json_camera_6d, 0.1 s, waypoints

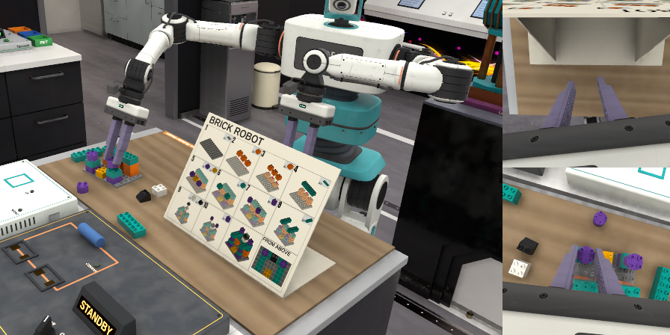R -397 -26 1486, -31 95 11, -79 -32 53, 30. L 108 -7 1299, -19 94 28, -81 -31 50, 41. Base. Camera 748, 6 -89 -44
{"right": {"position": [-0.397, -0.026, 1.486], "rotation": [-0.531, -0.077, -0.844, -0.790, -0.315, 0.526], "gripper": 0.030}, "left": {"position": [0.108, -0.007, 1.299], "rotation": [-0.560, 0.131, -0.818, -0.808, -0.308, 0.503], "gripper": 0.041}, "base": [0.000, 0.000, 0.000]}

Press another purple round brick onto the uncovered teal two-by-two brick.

{"right": {"position": [-0.397, -0.021, 1.489], "rotation": [-0.531, -0.076, -0.844, -0.791, -0.313, 0.526], "gripper": 0.015}, "left": {"position": [0.108, -0.007, 1.298], "rotation": [-0.566, 0.130, -0.814, -0.803, -0.311, 0.508], "gripper": 0.041}, "base": [0.000, 0.000, 0.001]}
